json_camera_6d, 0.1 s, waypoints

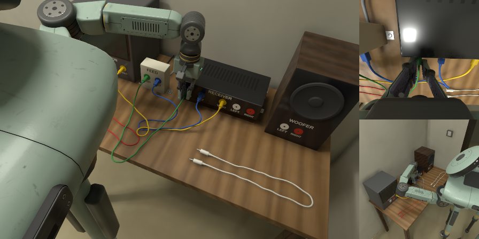R 20 -91 877, -7 67 74, 93 32 -20, 11. Base. Camera 1447, 6 -66 -75
{"arm": {"position": [0.020, -0.091, 0.877], "rotation": [0.368, -0.671, 0.644, 0.927, 0.316, -0.200], "gripper": 0.011}, "base": [0.000, 0.000, 0.000]}

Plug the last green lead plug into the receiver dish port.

{"arm": {"position": [0.026, -0.100, 0.886], "rotation": [0.370, -0.690, 0.623, 0.928, 0.314, -0.203], "gripper": 0.000}, "base": [0.000, -0.001, 0.000]}
